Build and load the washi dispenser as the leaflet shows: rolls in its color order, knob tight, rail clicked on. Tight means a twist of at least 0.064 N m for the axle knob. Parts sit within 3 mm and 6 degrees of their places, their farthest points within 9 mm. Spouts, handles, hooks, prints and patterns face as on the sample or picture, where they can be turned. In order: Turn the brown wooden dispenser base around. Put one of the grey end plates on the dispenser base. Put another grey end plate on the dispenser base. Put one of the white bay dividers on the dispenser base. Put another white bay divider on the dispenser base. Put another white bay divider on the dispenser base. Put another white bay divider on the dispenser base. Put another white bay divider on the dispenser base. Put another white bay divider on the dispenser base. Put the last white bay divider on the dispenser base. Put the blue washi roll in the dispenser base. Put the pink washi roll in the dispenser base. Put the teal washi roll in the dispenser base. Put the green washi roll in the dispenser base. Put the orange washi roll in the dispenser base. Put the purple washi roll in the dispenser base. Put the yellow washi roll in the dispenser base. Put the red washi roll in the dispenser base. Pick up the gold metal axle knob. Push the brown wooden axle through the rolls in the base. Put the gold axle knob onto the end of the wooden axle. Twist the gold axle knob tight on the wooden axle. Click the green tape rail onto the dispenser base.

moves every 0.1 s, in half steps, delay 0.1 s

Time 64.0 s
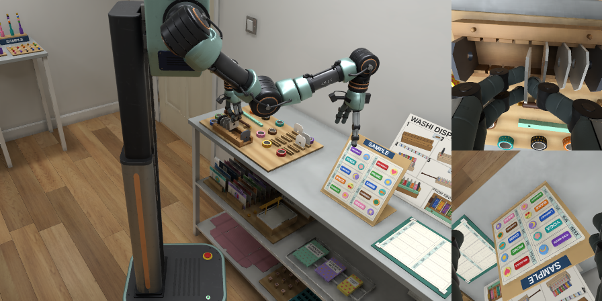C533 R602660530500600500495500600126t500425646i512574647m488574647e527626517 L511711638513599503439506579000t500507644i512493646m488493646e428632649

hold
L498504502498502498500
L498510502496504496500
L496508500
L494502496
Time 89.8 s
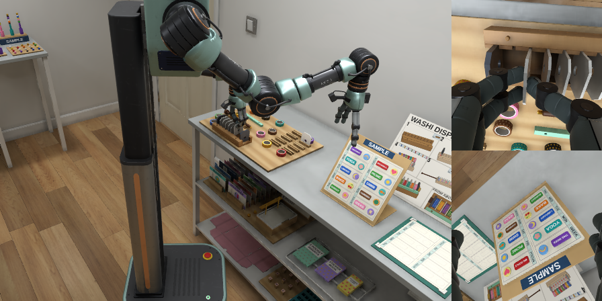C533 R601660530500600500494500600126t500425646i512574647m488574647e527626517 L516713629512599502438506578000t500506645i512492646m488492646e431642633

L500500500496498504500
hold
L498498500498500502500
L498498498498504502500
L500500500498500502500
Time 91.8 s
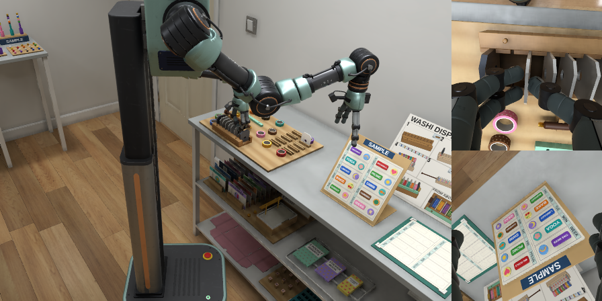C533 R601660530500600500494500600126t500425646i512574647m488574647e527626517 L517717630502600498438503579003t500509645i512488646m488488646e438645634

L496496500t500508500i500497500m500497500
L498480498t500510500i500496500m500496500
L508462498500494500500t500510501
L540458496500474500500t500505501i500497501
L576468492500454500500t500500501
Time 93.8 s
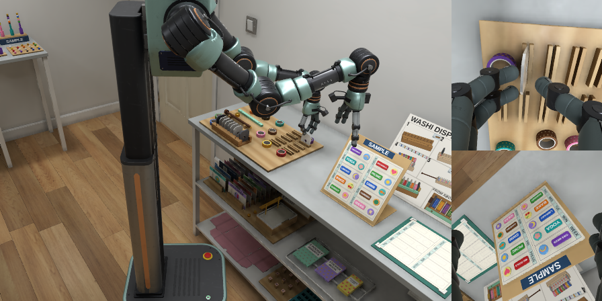C533 R601660530500600500494500600126t500425646i512574647m488574647e526627517 L592715623500600500422500438016t500517646i512484647m488484646e515636616

hold
L500514502t500497500i500503500m500501501
L502526504500502500500t500495500i500505500m500504501
L500520504t500495500i500505500m500504500
L498506500t500495500i500505500m500506500
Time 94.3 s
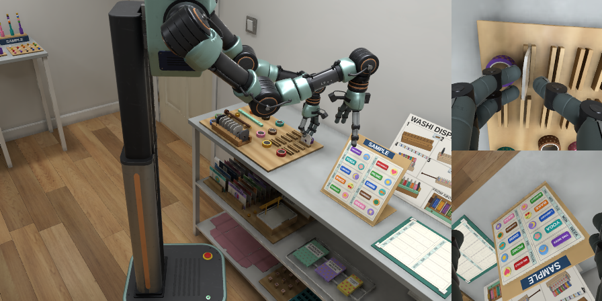C533 R601660530500600500494500600126t500425646i512574647m488574647e526626517 L593719624500600500421500438011t500514646i512487647m488486647e517635616

Lt500495500i500506500m500506500
Lt500495500i500505500m500505500
Lt500495500i500506500m500506500
Lt500495498i500504498m500504498
Lt500486492i500511494m500511494
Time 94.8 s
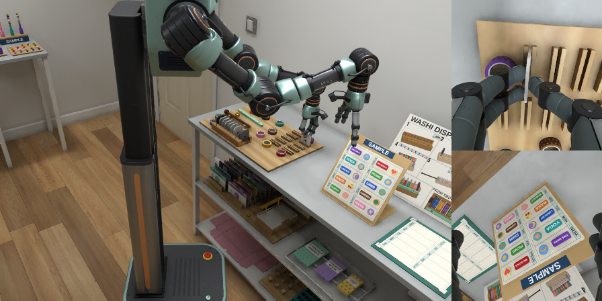C533 R601660530500600500494500600126t500425646i512574647m488574647e526627517 L593719624500600500421500438000t500509646i512492648m488492648e517634617

L498494500t500477486i500518490m500518490
L498474500t500476485i500519490m500519490
L492450500502502500500i500519490m500519490
L478434499502512500500
L466428500502520498500
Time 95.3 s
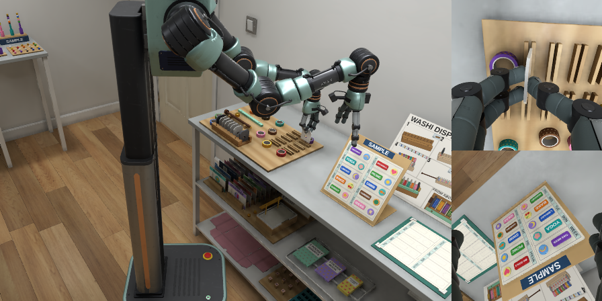C533 R601660530500600500494500600126t500425646i512574647m488574647e526626517 L592712624500600501420500440000t500507644i512493646m488493646e515636617

L450430501502528498500i500520490
L426450502504544498500
L404470505504558498500
L384484506506570498500
L372492505506578498500
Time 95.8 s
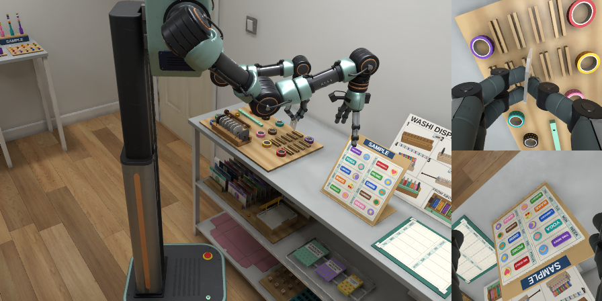C533 R601660530500600500494500600126t500425646i512574647m488574647e527626517 L573699625504600503403504476000t500507644i512493646m488493646e495648617

L368498505508580498500
L366500505508582498500
L370500505506580498500
L370502507506580498500
L384518506506572498500
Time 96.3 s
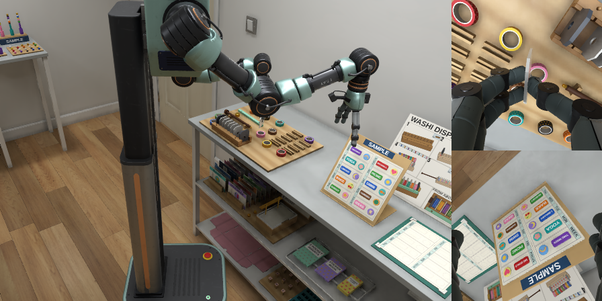C533 R601660530500600500494500600126t500425646i512574647m488574647e527626517 L538699626510599505413507548000t500507644i512493646m488493646e457652623

L396540504506564498500
L432550502504542498500
L470548500500518500500
L494534498
L502512498500500500500
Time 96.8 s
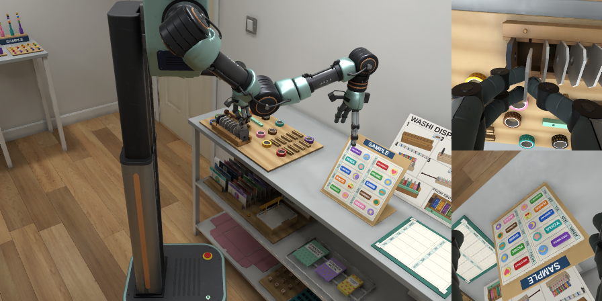C533 R601660530500600500494500600126t500425646i512574647m488574647e527626517 L520710627513599503439506579000t500507644i512493646m488493646e433644629

hold
hold
hold
hold
L494506500496500496500
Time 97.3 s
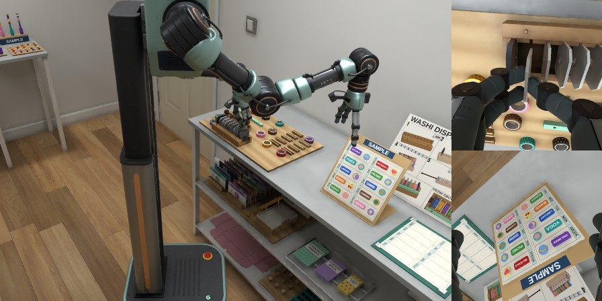C533 R601660530500600500494500600126t500425646i512574647m488574647e527626517 L520710627513599503439506579000t500507644i512493646m488493646e433644629

L490510503492498494500
L490508501
L492502498
L496498494
L500498494
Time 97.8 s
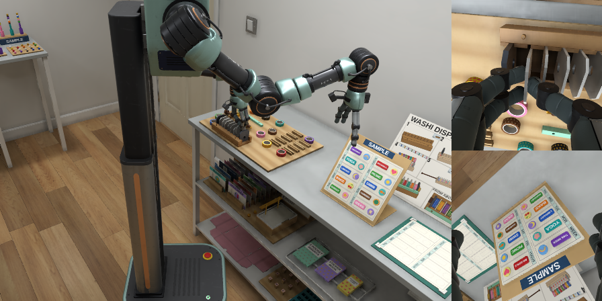C533 R601660530500600500494500600126t500425646i512574647m488574647e527626517 L519712627516599499438510578000t500507644i512493646m488493646e431642632

L500498494
L500498494
L500498494
L498498494
L496498496498500502500
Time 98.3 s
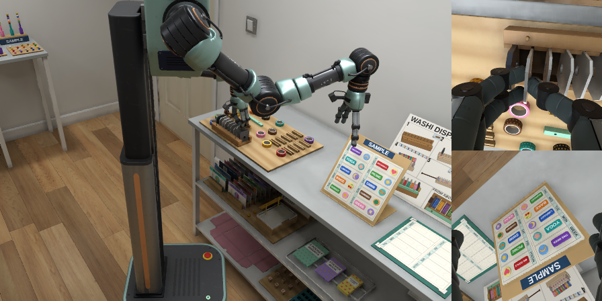C533 R601660530500600500494500600126t500425646i512574647m488574647e527626517 L519712626516599499438510578000t500507644i512493646m488493646e431643630

L496498498496498504500
L498500500496500504500
L500500500496502504500
L500500500496498504500
L498500500498494504500
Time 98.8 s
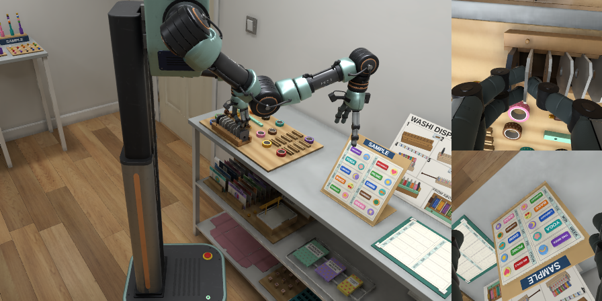C533 R601660530500600500494500600126t500425646i512574647m488574647e527626517 L519712626512599496438510578000t500507644i512493646m488493646e433643632

L498498498498500502500
L500498498498506500500
L500500500498502502500
L498500500498494502500
L500500500496498504500
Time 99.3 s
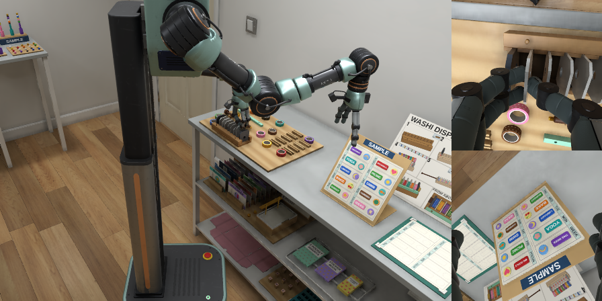C533 R601660530500600500494500600126t500425646i512574647m488574647e527626517 L519713626510599495437510577000t500507644i512493646m488493646e434643633

L500502502496504506500
hold
hold
hold
hold
L500506498498500500500t500488494i500511495m500510496
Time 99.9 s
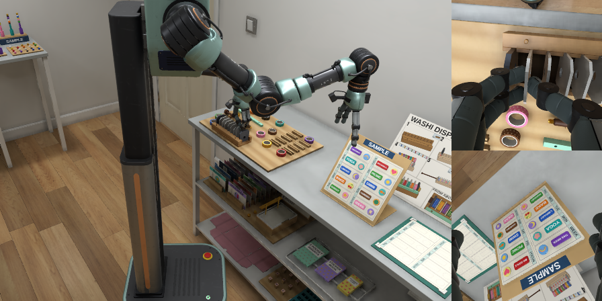C533 R601660530500600500494500600126t500425646i512574647m488574647e527626517 L519713626507599493437510577000t500507644i512493646m488493646e436644635

L500512500498500502500t500499500i500501500m500501500
L500510500t500501500i500499500m500499500
Lt500502500i500497500m500497500
L498500498t500503499i500497499m500497499
hold
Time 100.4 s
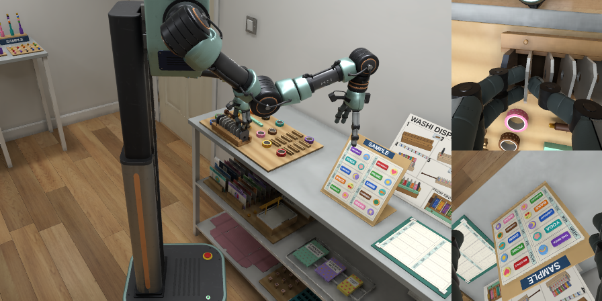C533 R601660530500600500494500600126t500425646i512574647m488574647e527626517 L520715626506599492437510577001t500509645i512491647m488491647e437644634

Li500498500m500498500
Li500497500m500498500
Lt500503501m500498501
L498496498i500497501m500497501
L498484498
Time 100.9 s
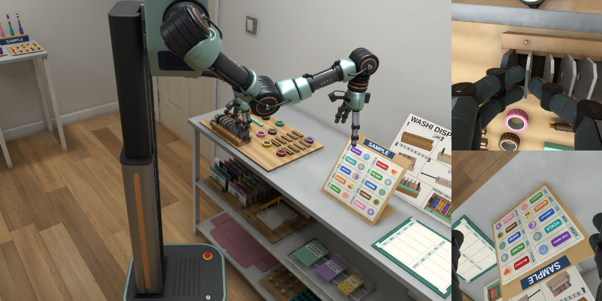C533 R601660530500600500494500600126t500425646i512574647m488574647e527626517 L519715626506599492437510577003t500510644i512490645m488490646e437644634

L498470500t500503501
L500464500t500501500m500499500
L498466498m500501500
L498478498t500500501m500501500
hold
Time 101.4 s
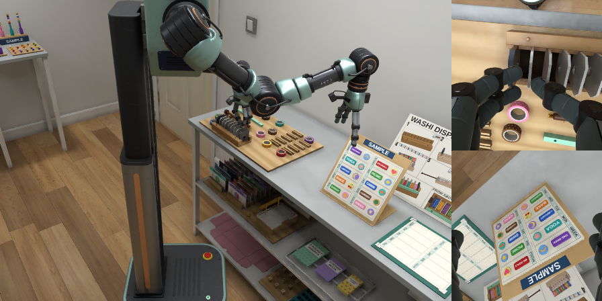C533 R601660530500600500494500600126t500425646i512574647m488574647e527626517 L519709626506599492437510577008t500513645i512488647m488487646e437643638

hold
hold
hold
Lm500499500
hold
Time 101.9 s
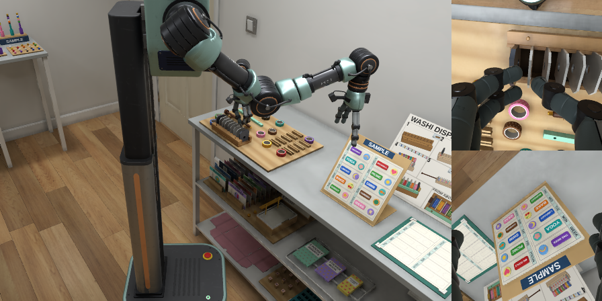C533 R601660530500600500494500600126t500425646i512574647m488574647e527626517 L519708626506599492437510577008t500513646i512488647m488488646e437643638

Lt500504500i500495500m500496500
Lt500514500i500489500m500490500
Lt500514500i500482504m500489500
Lt500515499i500481503m500489500
Lt500511499i500481502m500488500
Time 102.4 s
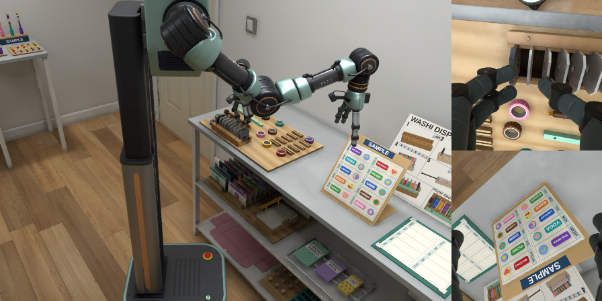C533 R601660530500600500494500600126t500425646i512574647m488574647e527626517 L519708626506599492437510577027t500523646i512478648m488480646e437643638

Lt500507500i500481501m500490500
Li500480500
Li500480498
Li500480497
Li500484497
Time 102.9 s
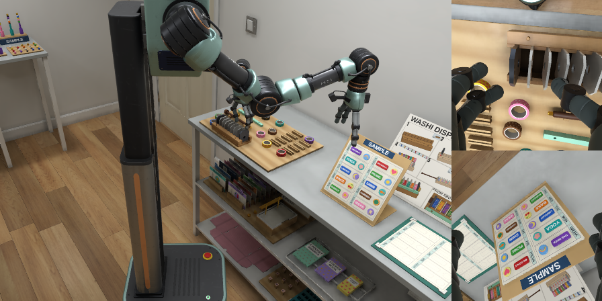C533 R601660530500600500494500600126t500425646i512574647m488574647e527626517 L519708626506599492437510577058t500534646i512449650m488468647e437643638

Li500488498
Li500491499
hold
hold
L496484502502502500500
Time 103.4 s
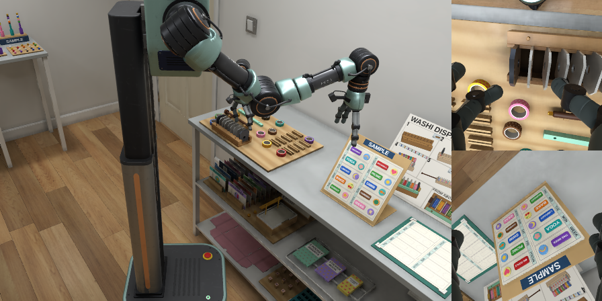C533 R601660530500600500494500600126t500425646i512574647m488574647e527626517 L519708626506599492437510577068t500534646i512430647m488468647e437643638

L495466510506504502500
L486464539520512505500
L476474573538522508500
L467488596551528509500
L464496606557532511500
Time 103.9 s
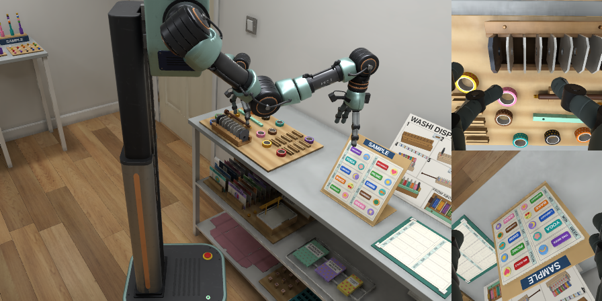C533 R601660530500600500494500600126t500425646i512574647m488574647e527626517 L517702635502600507445496583068t500534646i512429647m488468647e436640643

L460500610561534513500
L460500612563536515500
L464502602563540519500
L465504594563544521500
L470502578559546525500
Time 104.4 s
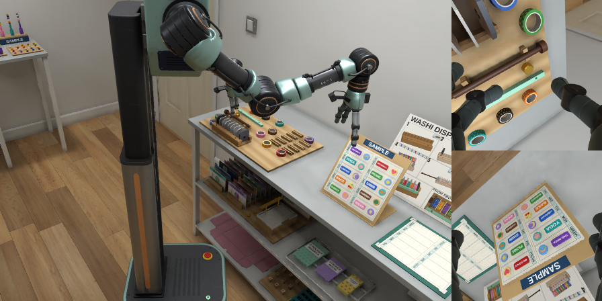C533 R601660530500600500494500600126t500425646i512574647m488574647e527626517 L507702666501582557477444580068t500534646i512429647m488468647e429637641

L474502568560548529500
L479502551556548531500
L482504539552550533500
L484506529550550535500
L485506519550550537500
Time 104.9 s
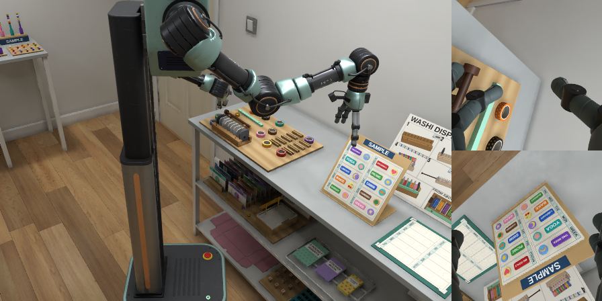C533 R601660530500600500494500600126t500425646i512574647m488574647e527626517 L501702684517545587525412541068t500534646i512429647m488468647e422636633

L484508509548550539500
L484510503546550542500
L482512493544550542500
L479516485544552542500
L477520477542550542500
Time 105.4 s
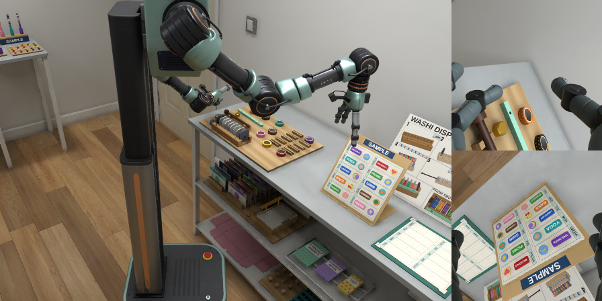C533 R601660530500600500494500600126t500425646i512574647m488574647e527626517 L498704686547518586563425481068t500534646i512429647m488468647e418634631

L476522469542550544500
L474526461540550544500
L474528455538550544500
L480520465528536533500
L491506484513516513500
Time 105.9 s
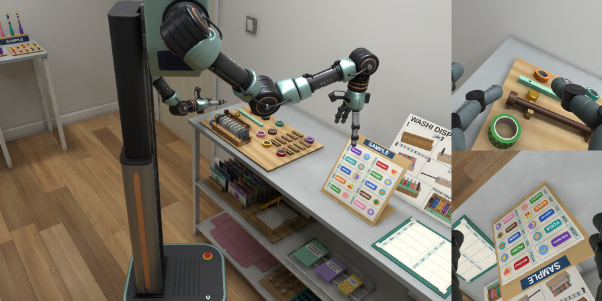C533 R601660530500600500494500600126t500425646i512574647m488574647e527626517 L493711677576516563564470429068t500534646i512429647m488468647e414631631

L498498496502504502500
L500498498
hold
L491508482511514513500
L478520463528534533500
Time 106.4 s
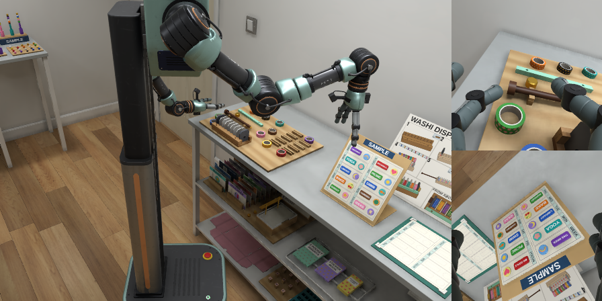C533 R601660530500600500494500600126t500425646i512574647m488574647e527626517 L492713675580517558561478423068t500534646i512429647m488468647e413630631

L471528453536546540500
L471530452536546542500
L482528463526534531500
L489530477515520519500
L495522490507510510500
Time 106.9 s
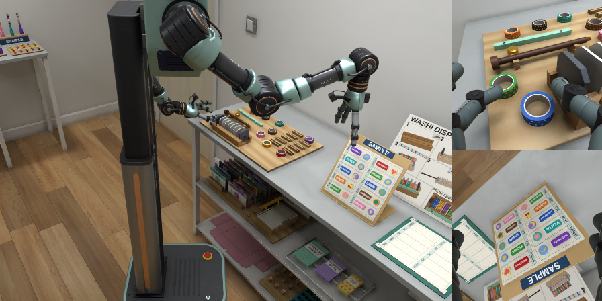C533 R601660530500600500494500600126t500425646i512574647m488574647e527626517 L486720664588532535531517407068t500534646i512429647m488468647e410627632

hold
L498502498500500500500t500507500
L500500496t500510500
Lt500512500
Lt500513501
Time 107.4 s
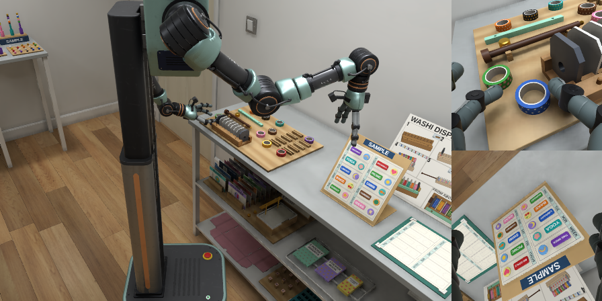C533 R601660530500600500494500600126t500425646i512574647m488574647e527626517 L486723663588534532526521406066t500531645i512429647m488468647e411628632

L500498498
Lt500504502
Lt500497502
L500504498t500493501
L504516496t500490500
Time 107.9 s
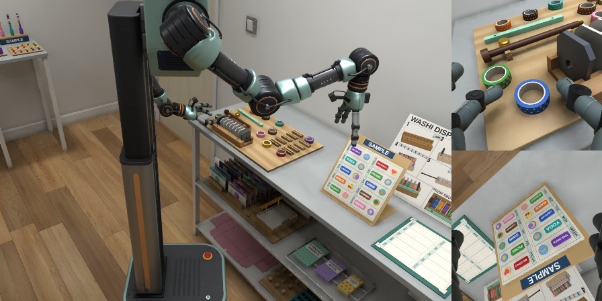C533 R601660530500600500494500600126t500425646i512574647m488574647e527626517 L486723663588535532526521406074t500539646i512429647m488468647e411628632

L504522494t500495499
L500520496t500500499
L498514498
L498508500
L498504500
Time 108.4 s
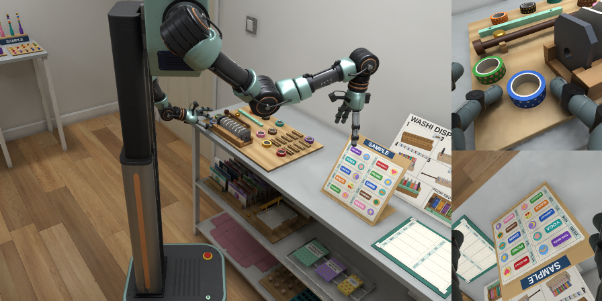C533 R601660530500600500494500600126t500425646i512574647m488574647e527626517 L486728662588534533527521406068t500533646i512429647m488468647e415632630

hold
hold
Lm500506501
Lt500498500m500504502
Lt500495502
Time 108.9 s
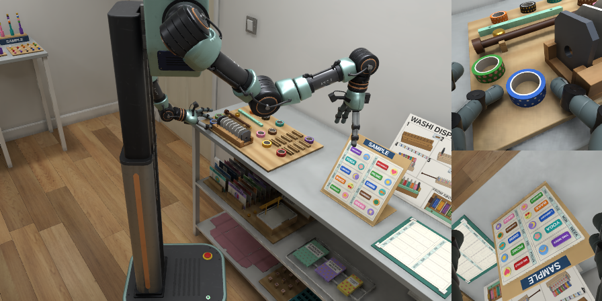C533 R601660530500600500494500600126t500425646i512574647m488574647e527626517 L487729662588534532527521406067t500533646i512429647m488470647e416633630

Lm500504501
Lt500495501m500505501
Lm500505500
Lt500497500m500506500
Lt500497500m500507499
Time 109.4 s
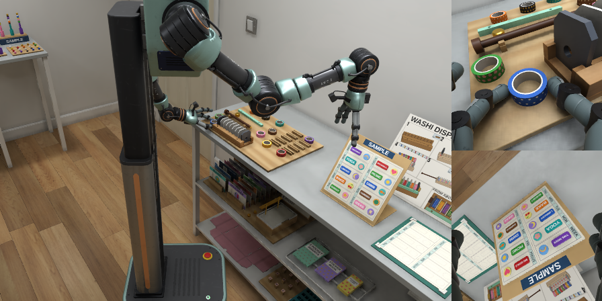C533 R601660530500600500494500600126t500425646i512574647m488574647e527626517 L487729662588534532526521406060t500530647i512429647m488476649e416633630

Lm500506500
Lm500506500
Lm500507500
Lm500507499
hold
L498498500
L500484502498496496500
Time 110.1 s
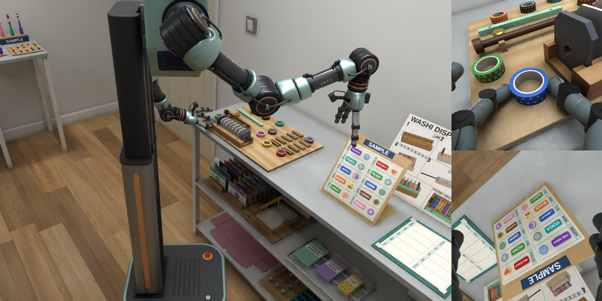C533 R601660530500600500494500600126t500425646i512574647m488574647e527626517 L486729662588534532526521406060t500530648i512429647m488477650e416633630

L500468506489490489500t500496500
L505462514475478473500t500495500
L507466520462468460500
L511468521455464454500t500495500
L513466525453460450500t500494500
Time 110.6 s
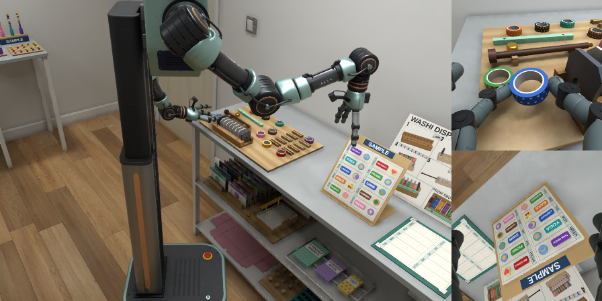C533 R601660530500600500494500600126t500425646i512574647m488574647e527626517 L488722665588525540542498409059t500530648i512429647m488477650e414632630

L513466525453460448500
L513466525451460447500
L511466523449460449500
L511468521451460451500
L511472517453460448500
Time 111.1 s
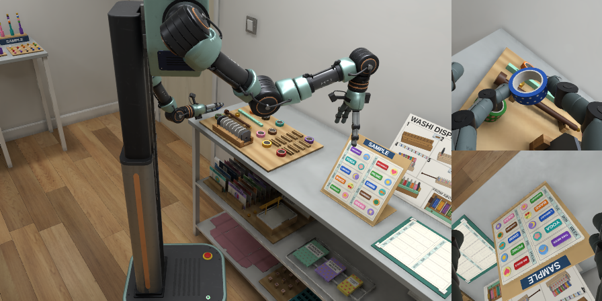C533 R601660530500600500494500600126t500425646i512574647m488574647e527626517 L491713673576509564555438444059t500529649i512429647m488477650e416635626

L513474513453460446500
L511478511453460448500
L511480511453460448500
L508482508455460448500
L508484504455460446500
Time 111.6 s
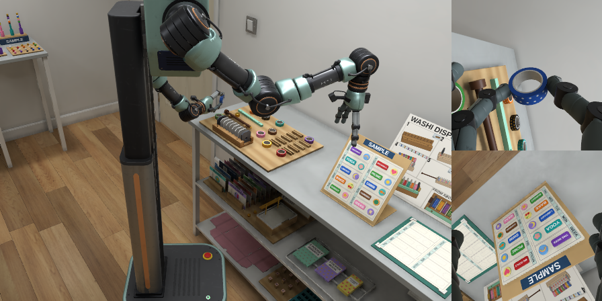C533 R601660530500600500494500600126t500425646i512574647m488574647e527626517 L494707678552511585525403497059t500529649i512429647m488477650e417636623

L506488502455460446500
L506490500455458446500
L506492498455458446500
L506494494455458446500
L505496490457456450500
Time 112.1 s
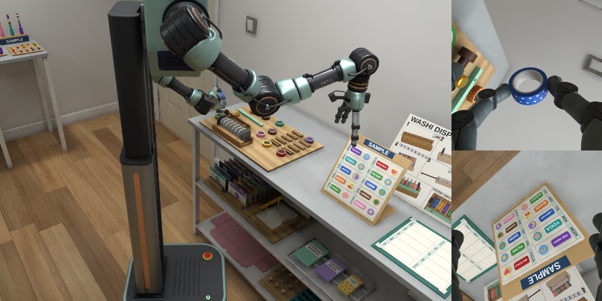C533 R601660530500600500494500600126t500425646i512574647m488574647e527626517 L496704679527529592469413537059t500529649i512429647m488477650e418637622

L505496488459456454500
L501496490475472473500
hold
hold
L498498500500500500500
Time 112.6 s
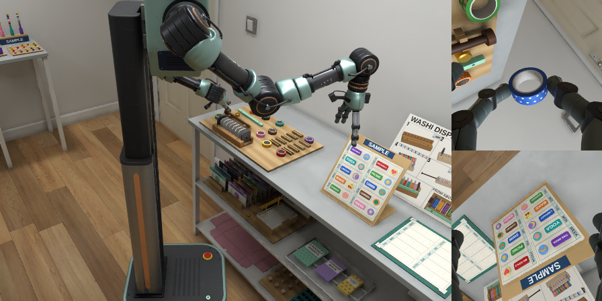C533 R601660530500600500494500600126t500425646i512574647m488574647e527626517 L497704677513548587433440543059t500529649i512429647m488477650e419637625

hold
hold
hold
hold
L501498488483478481500
L503496478464456464500
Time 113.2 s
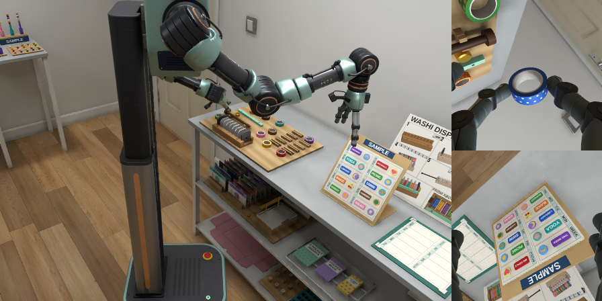C533 R601660530500600500494500600126t500425646i512574647m488574647e527626517 L497704677512549586431442543059t500529649i512429647m488477650e420637626

L506494472456446458500
L506494468454444462500
L508494460452442467500
L506496456450440473500
L505496452451440475500
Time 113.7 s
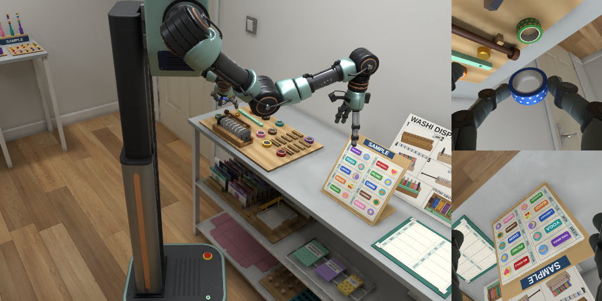C533 R601660530500600500494500600126t500425646i512574647m488574647e527626517 L498704667496579561402485514059t500529649i512429647m488477650e424636638

L505494450451438477500
L505496450451440479500
L504498456455446480500
L500504466467460486500
L499510478479476491500
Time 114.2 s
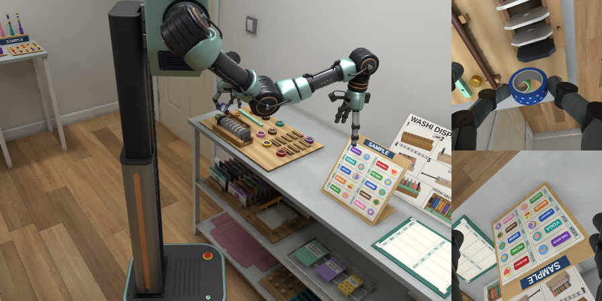C533 R601660530500600500494500600126t500425646i512574647m488574647e527626517 L500704654493598519407500464059t500529649i512429647m488477650e431623663

L499508488490488495500
L500502494496496498500
L498500498
hold
L498498498
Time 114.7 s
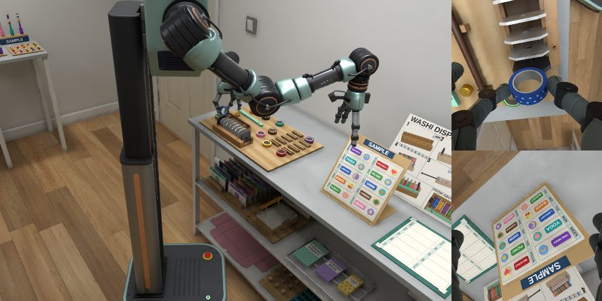C533 R601660530500600500494500600126t500425646i512574647m488574647e527626517 L500706652495599511410500457059t500529649i512429647m488477650e432620666

L500494492500498500500
L501492484
L503498484502498500500
L501504488
L500504494
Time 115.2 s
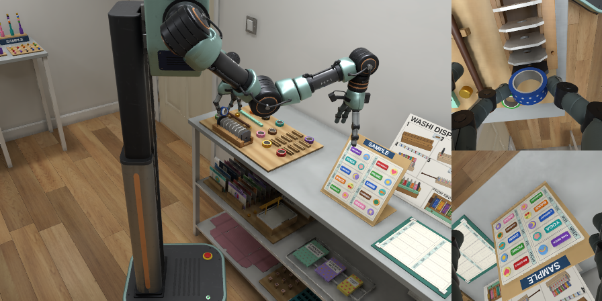C533 R601660530500600500494500600126t500425646i512574647m488574647e527626517 L501706649495599512410500456059t500529649i512429647m488477650e431623663

hold
hold
hold
hold
L498504498500498500500
L496508500
